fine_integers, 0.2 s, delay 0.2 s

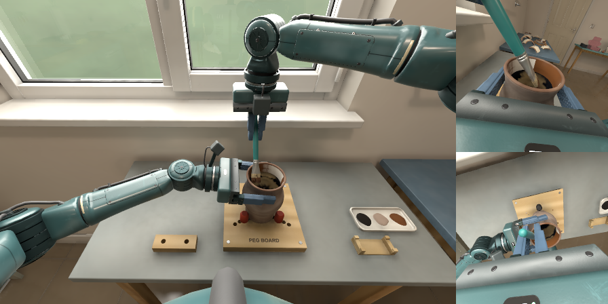R 503 -67 248, 0 0 -100, 0 -100 0, 11. L 434 -97 150, -1 -99 -12, -100 1 0, 93. Base. Head 0 40. Camera 114 0 518, 77 0 -64, 0 -100 0
50316,-6703,24819,31390,17,-4,1065,43368,-9673,14954,12907,-12995,11399,9272,0,0,0,-9,6976

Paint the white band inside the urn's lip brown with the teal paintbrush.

48104,-4256,24864,30448,7662,5,26,43399,-9676,14964,12923,-12981,11435,8287,-9,10,0,-34,6968
